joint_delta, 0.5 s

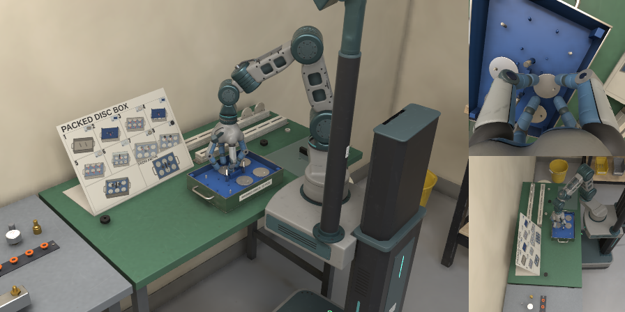R joints 53 -88 10 122 -6 46 68, 410 75 65, -2 8 -100, 88 -48 -6, 47, tips 0 -33 157, 33 0 157, 0 33 158, -33 0 158. Torso joints 577. Base. Camera -650 1221 1022, 57 -64 -51, -74 -67 0

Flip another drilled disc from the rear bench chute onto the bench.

R532600486436500591415500t500500500i500500500m500500500r500500500 B500500500
